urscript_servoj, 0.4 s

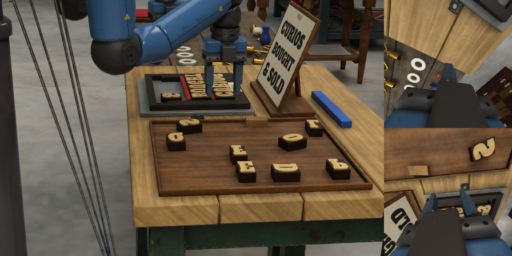R joints -12 -3 114 0 -111 122, 398 -145 75, 0 0 -100, -94 35 0, 57. L joints 11 12 97 0 -109 -109, 495 302 80, 0 0 -100, -99 13 0, 0. Torso joints 739. Base. Camera -422 -1330 536, 49 79 -36, 85 -52 2
servoj([-0.2077, -0.0577, 1.9932, 0.0029, -1.9356, 2.1350]) # right
rq_move(101) # right
servoj([0.1993, 0.2063, 1.6959, -0.0003, -1.8999, -1.9002]) # left
rq_move(255) # left
set_torso([0.739])
set_base([0.000, 0.000, 0.0000])

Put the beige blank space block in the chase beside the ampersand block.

servoj([-0.1342, -0.0388, 1.9731, 0.0010, -1.9345, 2.1220]) # right
servoj([0.2026, 0.2071, 1.6935, 0.0014, -1.8987, -1.9031]) # left
set_base([0.000, 0.000, -0.0002])
